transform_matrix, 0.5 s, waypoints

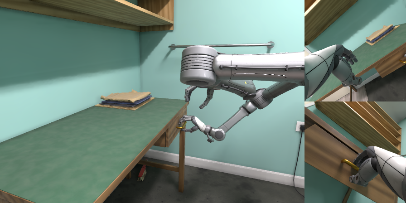R 737 -249 697, 93 13 -34, 34 5 94, 31, tips 14 24 134, 25 70 134, 6 72 134, -12 72 131. L 576 -3 930, 43 4 -90, -90 -9 -44, 54, tips 13 -16 134, 25 -86 135, 7 -86 135, -11 -86 132. Base. Camera 294 898 1171, 48 -84 -25, -87 -49 -1
right matrix: -0.141 0.338 0.931 0.737 0.990 0.050 0.132 -0.249 -0.002 0.940 -0.342 0.697; gripper: 0.031; thumb: 0.014 0.024 0.134; index: 0.025 0.070 0.134; middle: 0.006 0.072 0.134; ring: -0.012 0.072 0.131
left matrix: 0.098 -0.896 0.434 0.576 -0.995 -0.089 0.040 -0.003 0.002 -0.436 -0.900 0.930; gripper: 0.054; thumb: 0.013 -0.016 0.134; index: 0.025 -0.086 0.135; middle: 0.007 -0.086 0.135; ring: -0.011 -0.086 0.132
base: 0.000 0.000 0.000

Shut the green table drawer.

right matrix: -0.141 0.343 0.929 0.739 0.990 0.049 0.132 -0.249 0.000 0.938 -0.347 0.698; gripper: 0.047; thumb: 0.014 0.023 0.134; index: 0.025 0.089 0.136; middle: 0.007 0.085 0.136; ring: -0.012 0.078 0.131
left matrix: 0.098 -0.896 0.433 0.577 -0.995 -0.089 0.040 -0.003 0.003 -0.435 -0.900 0.930; ring: -0.011 -0.087 0.132
